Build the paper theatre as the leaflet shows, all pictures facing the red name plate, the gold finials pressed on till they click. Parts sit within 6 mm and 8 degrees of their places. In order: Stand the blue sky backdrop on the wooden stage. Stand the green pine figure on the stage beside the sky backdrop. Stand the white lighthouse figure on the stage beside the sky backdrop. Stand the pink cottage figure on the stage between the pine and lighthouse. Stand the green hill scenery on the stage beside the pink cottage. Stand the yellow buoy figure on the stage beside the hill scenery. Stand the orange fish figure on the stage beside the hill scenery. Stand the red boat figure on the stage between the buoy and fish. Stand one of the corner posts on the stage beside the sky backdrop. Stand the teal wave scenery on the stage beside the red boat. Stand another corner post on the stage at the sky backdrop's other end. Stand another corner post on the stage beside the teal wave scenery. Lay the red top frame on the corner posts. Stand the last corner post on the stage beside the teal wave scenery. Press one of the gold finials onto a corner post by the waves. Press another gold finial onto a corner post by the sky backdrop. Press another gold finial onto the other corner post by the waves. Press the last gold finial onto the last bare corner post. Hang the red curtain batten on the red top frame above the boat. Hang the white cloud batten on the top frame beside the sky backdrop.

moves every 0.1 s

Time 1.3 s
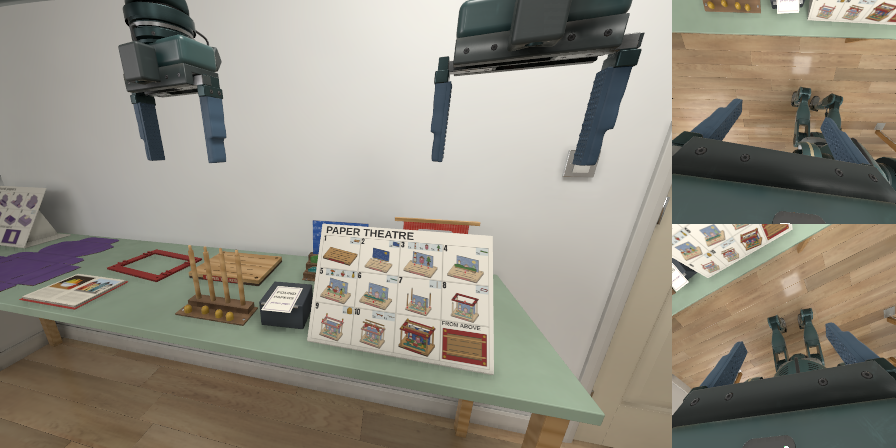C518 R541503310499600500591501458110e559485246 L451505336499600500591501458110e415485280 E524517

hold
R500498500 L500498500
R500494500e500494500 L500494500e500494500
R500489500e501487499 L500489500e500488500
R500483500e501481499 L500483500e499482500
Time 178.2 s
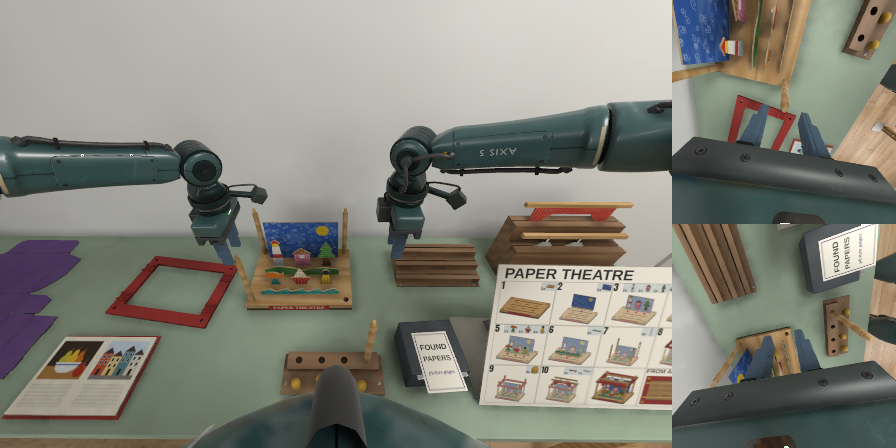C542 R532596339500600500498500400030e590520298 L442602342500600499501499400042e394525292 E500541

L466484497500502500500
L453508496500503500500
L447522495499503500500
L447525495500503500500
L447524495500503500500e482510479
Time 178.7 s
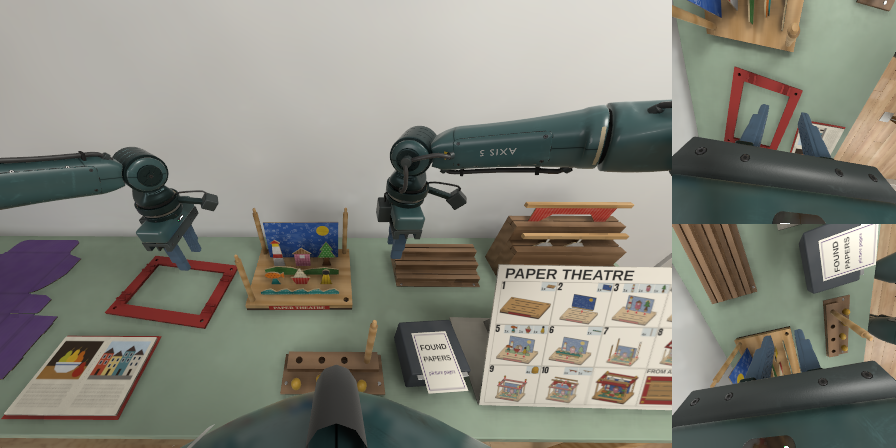C542 R532596339500600500498500400030e591520297 L418607339501600499496499400042e382528280 E500541

L447524495500503500500
L448525496500503500500
L449528496500503500500
L452531496500503501500
L455535496
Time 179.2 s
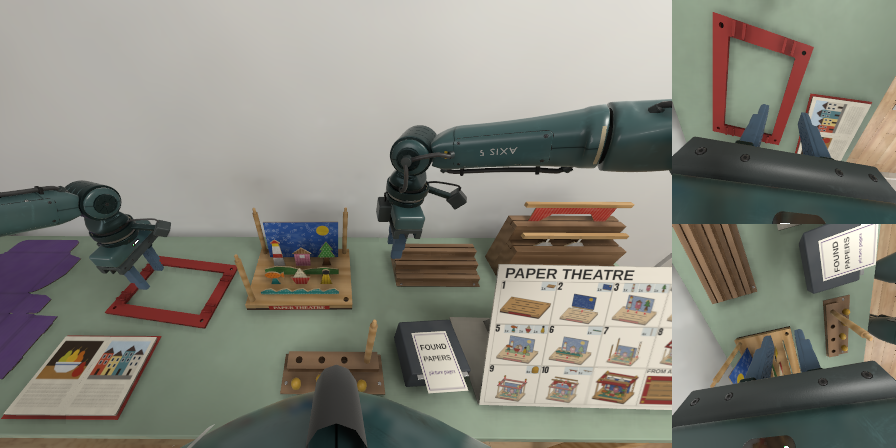C542 R532596339500600500498500400030e591520298 L392622337501600499490499400042e376535272 E500541

L459539496500502500500e500515501
L462542497500502500500e503516504
L466542497501502500500e504518506
L469539497501502501500e505521507
L477530498e506516508
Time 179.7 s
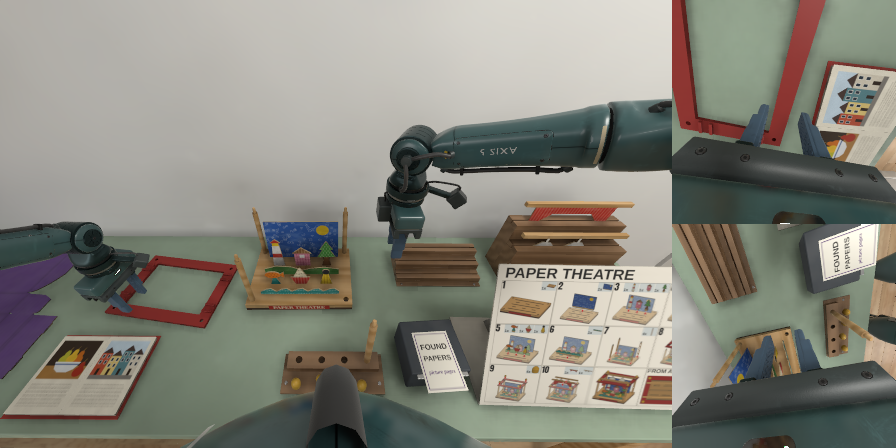C542 R532596339501600500498500400030e591520297 L373642335500600499487499401042e377544274 E500541

L486521499500501500500
L493512499
hold
hold
L500499501
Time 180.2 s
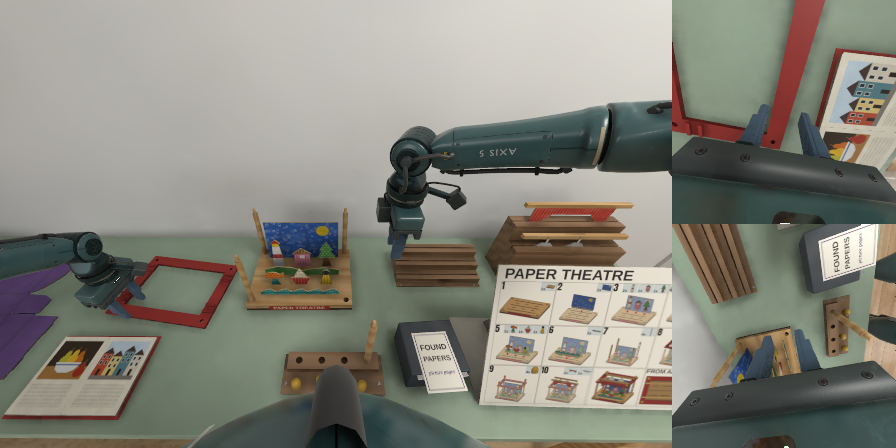C542 R532596339501600500498500400030e590520298 L370647335500600499487499401042e379548276 E500541

hold
hold
L501510500
L501519500501501501500
L501521500
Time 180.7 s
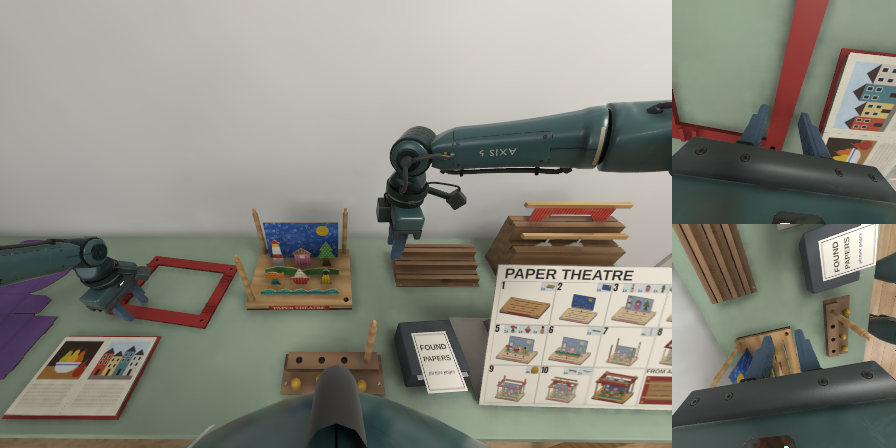C542 R532596339501600500498500400030e590520298 L371651335499600500486500401042e380550277 E500541

L500517501
L499510500
L500504500
hold
L500500500500500500460
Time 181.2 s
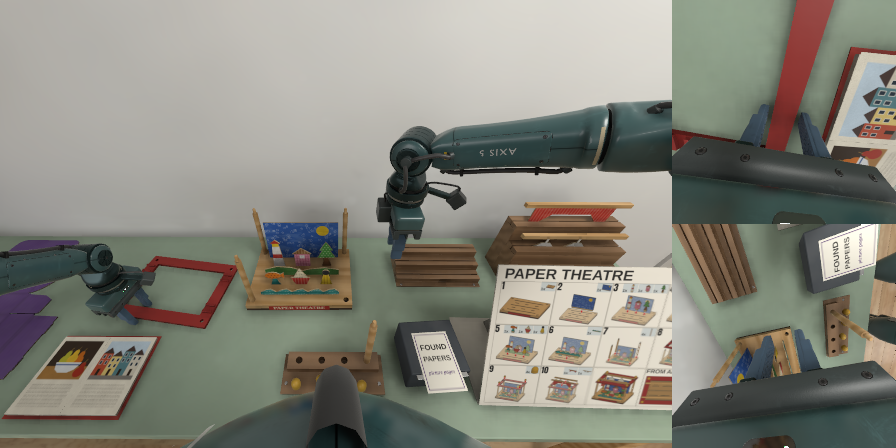C542 R532596339501600500498500400030e590520298 L370655335499600500486500401041e382553278 E500541

L500500500500500500460
L500500500500500500462
hold
hold
hold
R497500489 L501488500
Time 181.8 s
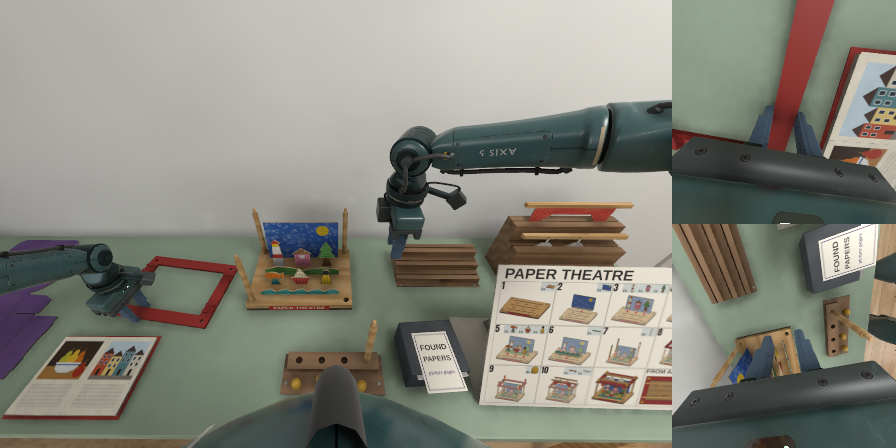C542 R532596339501600500498500400030e590520298 L370655335499600500486500401029e382553278 E500541

R494501477 L502475500
R491501464 L506460502500499500500
R489500456 L511453502e489472489
R487500450 L515448503500498499500
R486501448 L517448502
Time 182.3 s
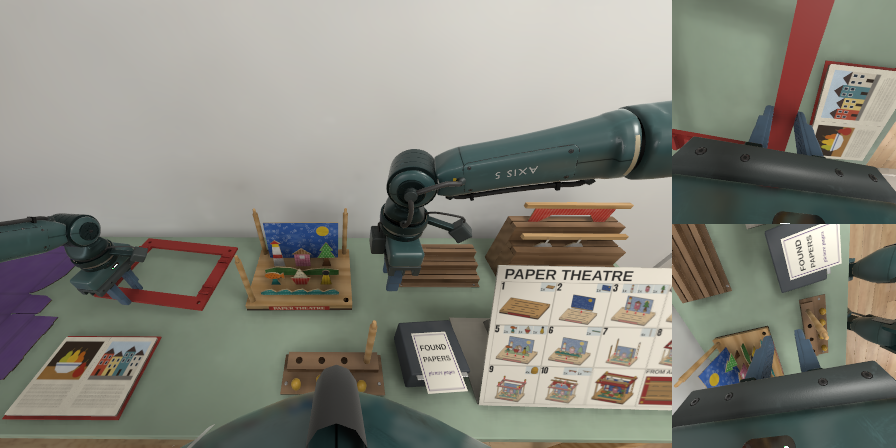C542 R525597318501600500498500400030e593517296 L376633336500600499488499401029e376542273 E500541

R486502447 L518448502500498499500
R486501449e491491501 L519447503
R487501452e488491502 L519447504500498500500e496481492
R489502457500501500500e486493504 L519448504500498500500e499481496
R491503467e487497505 L523453504500498500500e501483499
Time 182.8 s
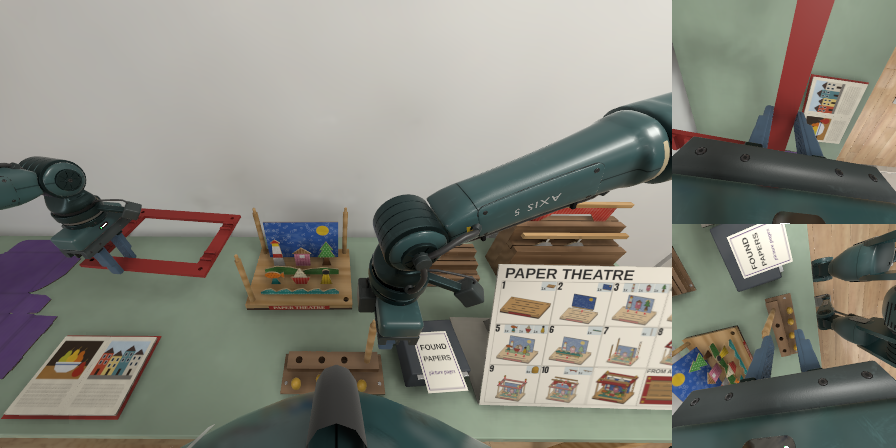C542 R518597294501600501497501400030e588513297 L386606338500600499491499400029e374531268 E500541

R494504477e489498504 L530460505500497499500
R497504488 L541476507500496499500
L550491508500496500500
L551499508500496500500
R500500500 L547500508500496500500e515493521
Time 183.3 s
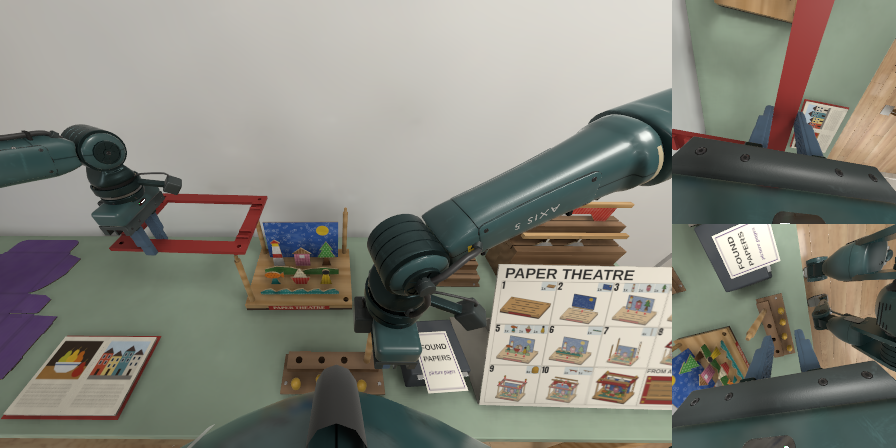C542 R517598289501600501497501400030e585513298 L408597341499600499498499400029e378527274 E500541

L536500506500497499500e513493517
L525500504501498499500
L513500502
hold
hold
hold
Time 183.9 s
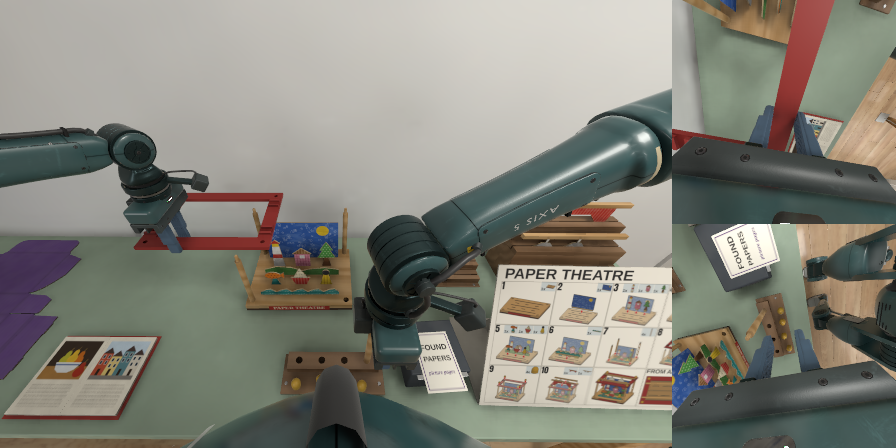C542 R517599289501600501497501400030e585513298 L418598343500600499501499400029e383525280 E500541

hold
R500502511
R500505523
R501507532 L500500500
R501509534
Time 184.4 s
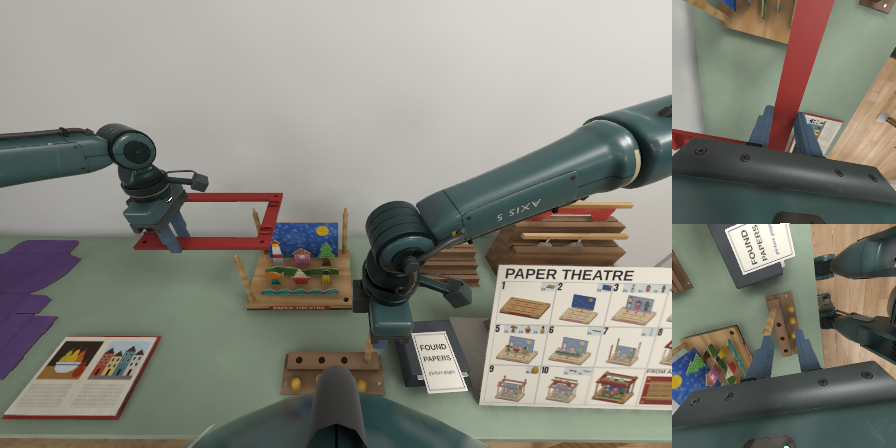C542 R517601299501600501497501400030e586515298 L417598343500600499501499400029e382525280 E500541

R500513525
R500516513
R500517505500499501500
R500517502
R500518500
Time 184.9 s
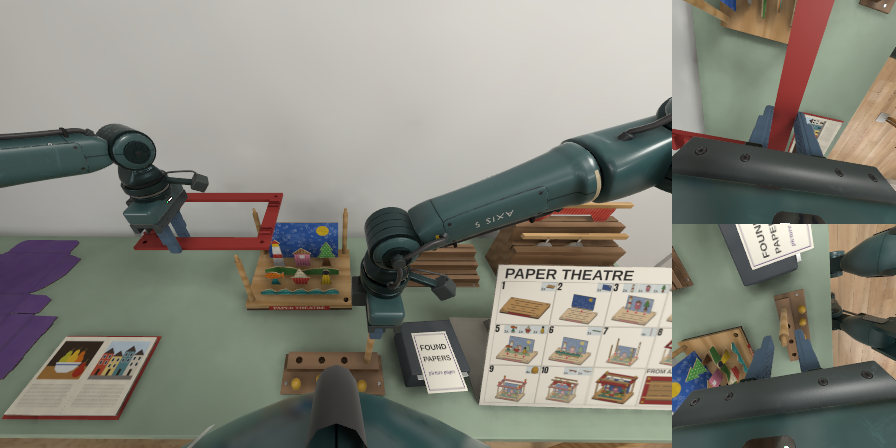C542 R518609304500600500498500400030e585521300 L417598343500600499501499400029e382525280 E500541

R500518500
R500518500
R500517500
R500517499e494507503
R500517500
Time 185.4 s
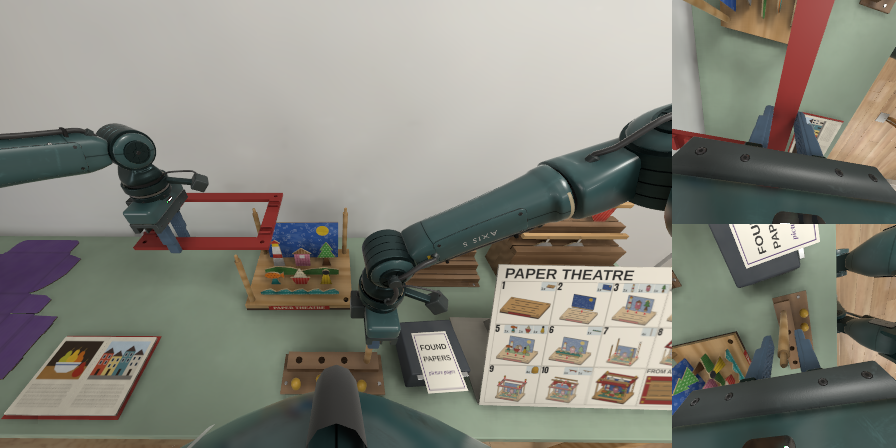C542 R518618304500600500498500400030e583526302 L417597343500600499501499400029e382525280 E500541

R500516500
R500515500
R500509500
hold
R500500500
R500500500500500500470
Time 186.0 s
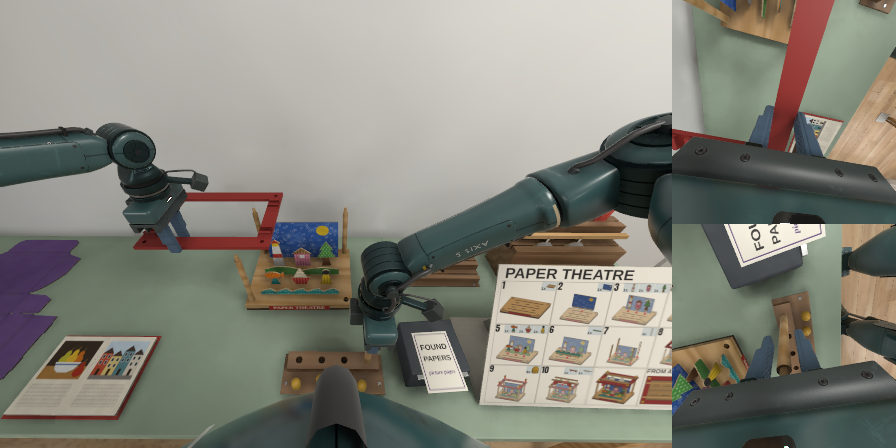C542 R518623304500600500498500400030e582529303 L417597343500600499501499400029e382525280 E500541

hold
hold
hold
hold
hold
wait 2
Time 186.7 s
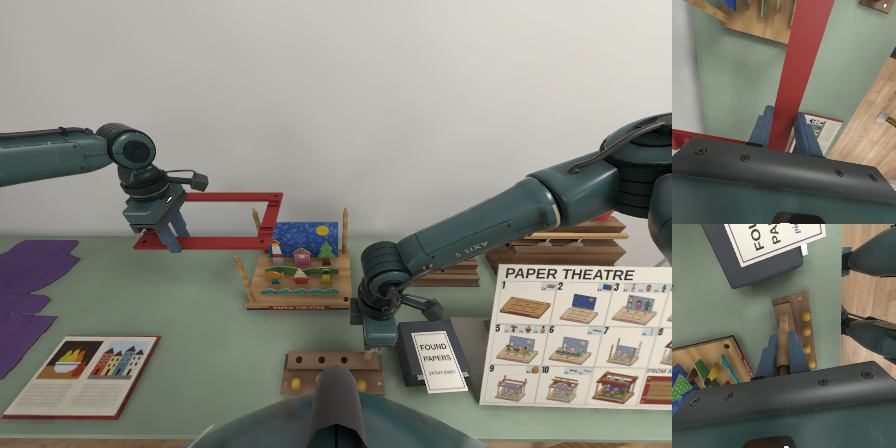C542 R518623304500600500498500400013e582529303 L417597343500600499501499400029e382525280 E500541

R500490499
R500478501
R500468508500500501500
R500468518500500503500
R500478534500500507500
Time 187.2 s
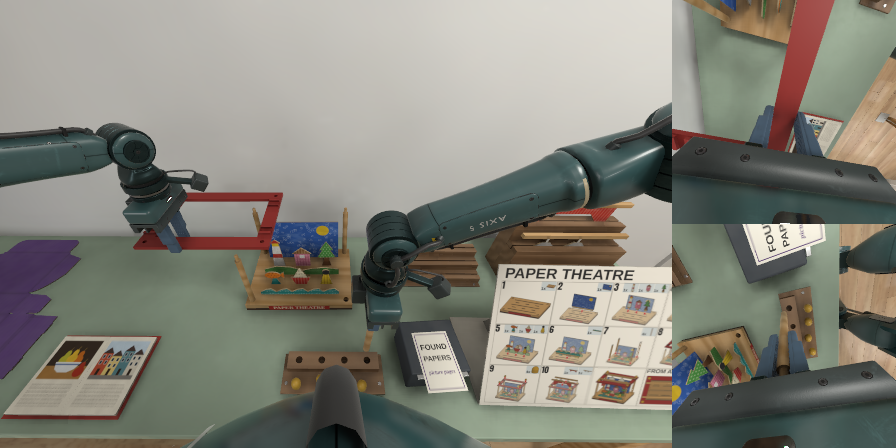C542 R518611309497600501498501400013e586523301 L417597343500600499501499400029e383525280 E500541

R500491545500500509500
R500498551500500510500e512511497
R499499551500499510500e507512499
R499499548501499510500e504513500
R500499542501500509500
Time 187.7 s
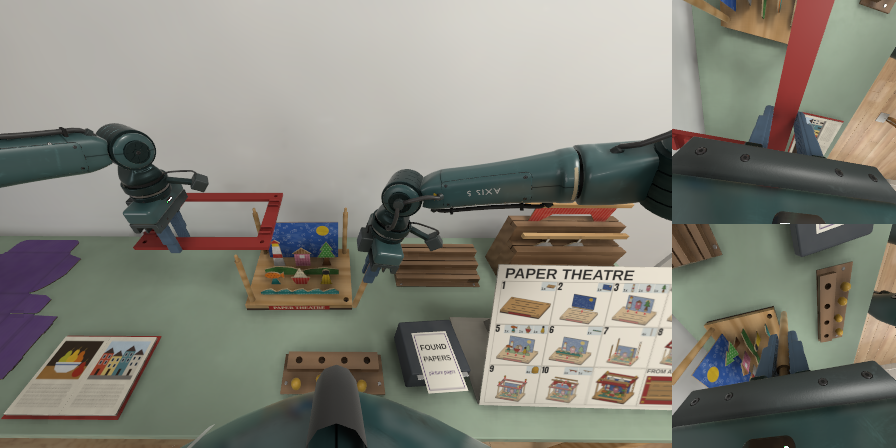C542 R518609334479598500499500400013e591529299 L417597343500600499501499400029e382525280 E500541

R500499532501500507500
R500499523500500504500
R499500512500500502500
hold
hold
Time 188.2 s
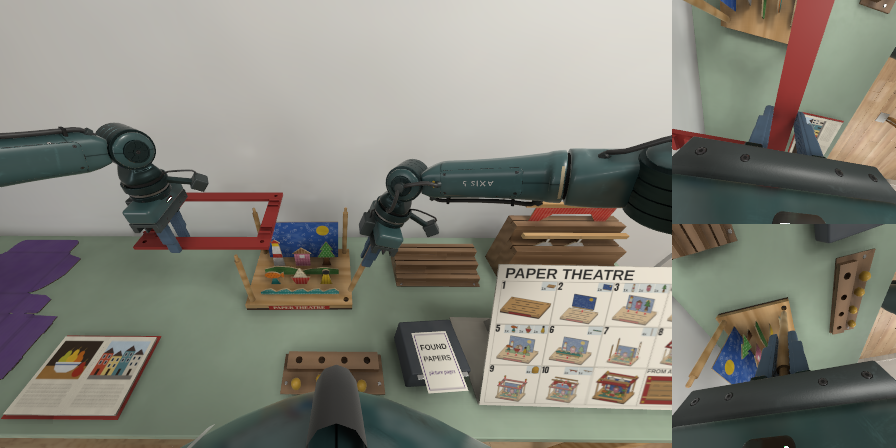C542 R518609342474596500499500400013e590533300 L417597343500600499501499400029e382525280 E500541

R501500499
R500501500
R496508500
R493516499
R493519499
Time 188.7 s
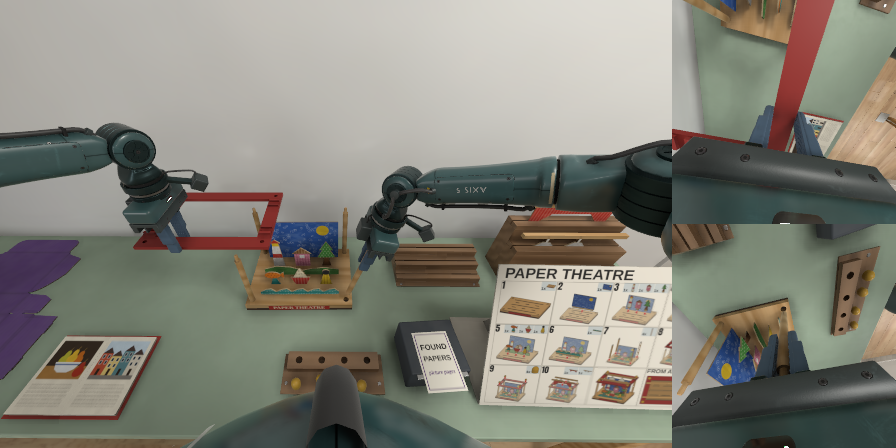C542 R516613342474597500499500400013e589534301 L417597343500600499501499400029e382525280 E500541

R494516500
R497512500501500500500
R499509500
R500506499
R500505500
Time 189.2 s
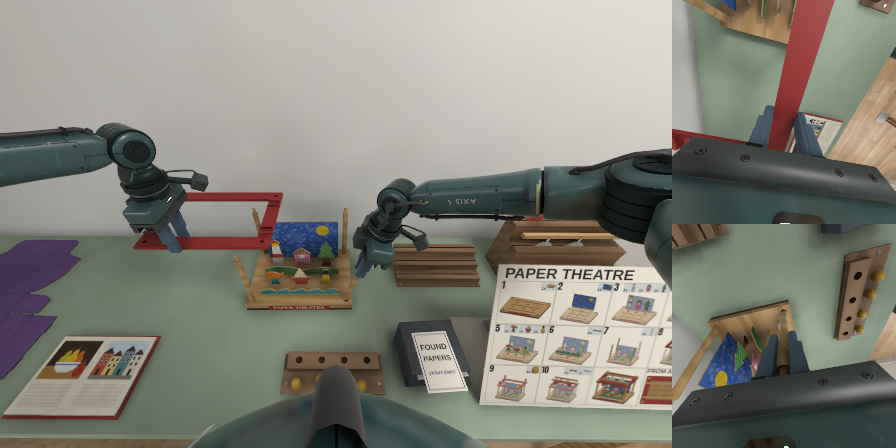C542 R515619342474597501499501400013e587538302 L417597343500600499501499400029e382525280 E500541

R500504500
hold
R501501500
R502500500
R501500500500500499500
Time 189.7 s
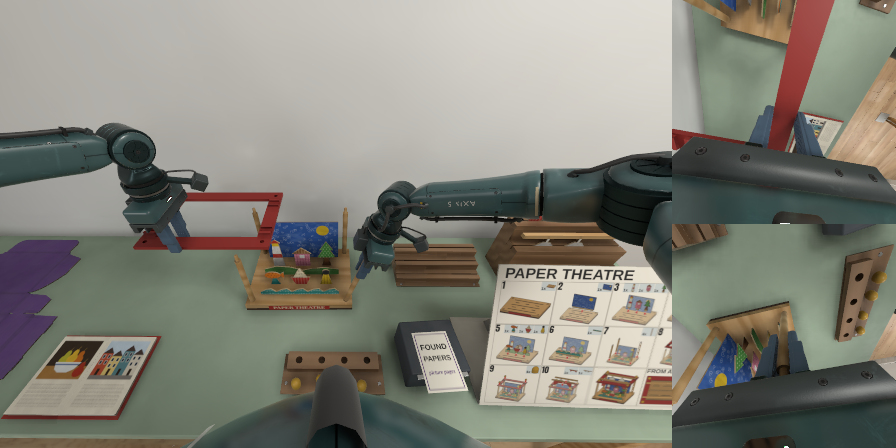C542 R516620342474597501499501400013e587538302 L417597343500600499501499400029e382525280 E500541

R499499500500500497500
R496499500500500493500
R493499500500500490500
R491500500500500488500
R491500500500500488500
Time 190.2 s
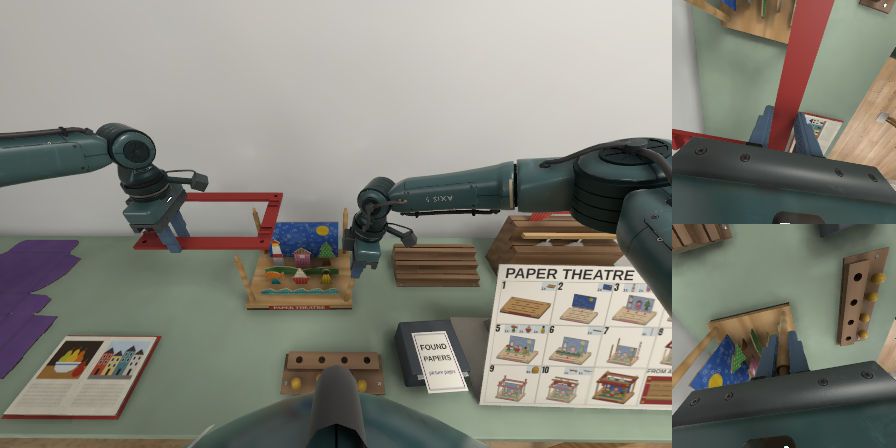C542 R512619342487599501499500400013e579536304 L417597343500600499501499400029e383525280 E500541

R492501500500500490500
R493501500500500491500
R494502500500500493500
R496502500500500495500
R498502500
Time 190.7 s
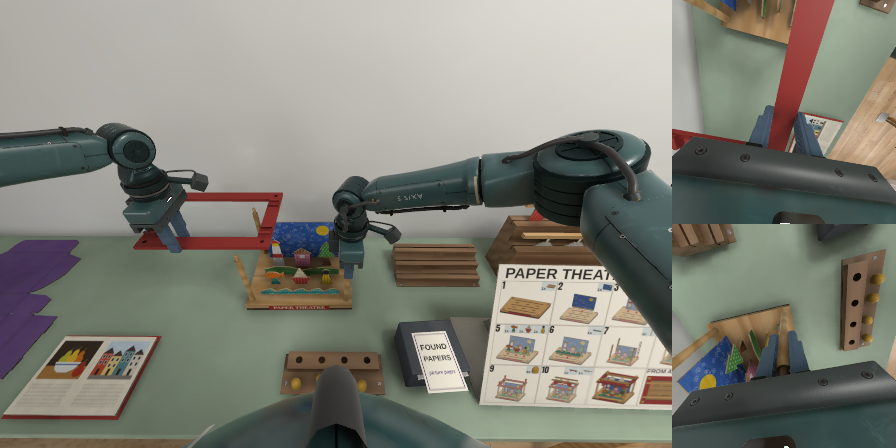C542 R508620342499600500499500400013e568535307 L417597343500600499501499400029e383525280 E500541

hold
hold
hold
R500502500
R500504500
R500506500500500499500
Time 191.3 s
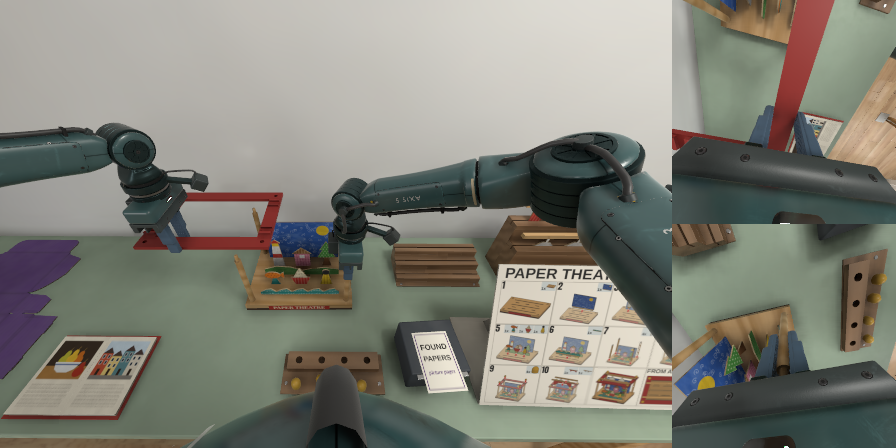C542 R508621342499600500499500400013e568536307 L417597343500600499501499400029e382525280 E500541

R500505500
R500503500
R500501500500500500517
hold
hold
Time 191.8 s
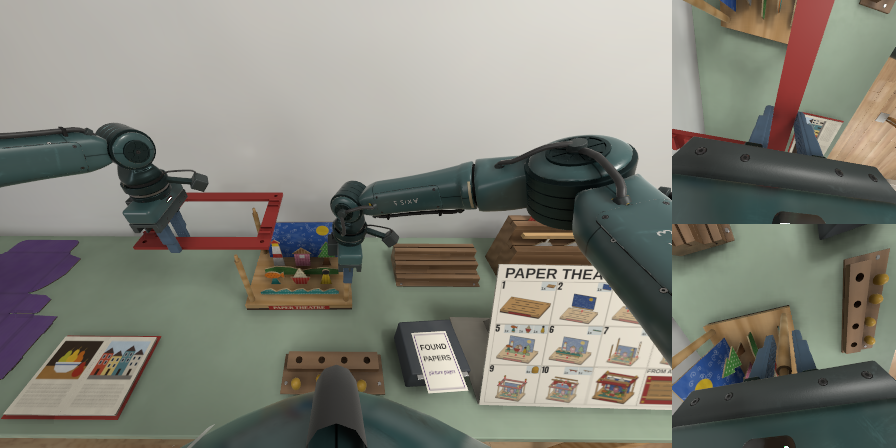C542 R508622342500600500499500400028e567536307 L417597343500600499501499400029e382525280 E500541

hold
R500498500
R500488500
R500474500e503483499
R500460500e506473497
